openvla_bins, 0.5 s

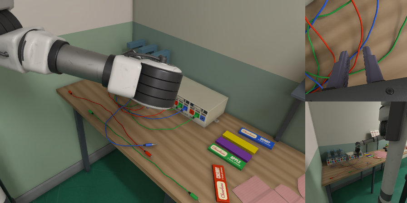R -26 8 927, 26 68 69, 44 55 -71, 23. Base. Camera 631, 6 -81 -58

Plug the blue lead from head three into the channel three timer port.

134 192 60 126 161 152 53 128 128 128
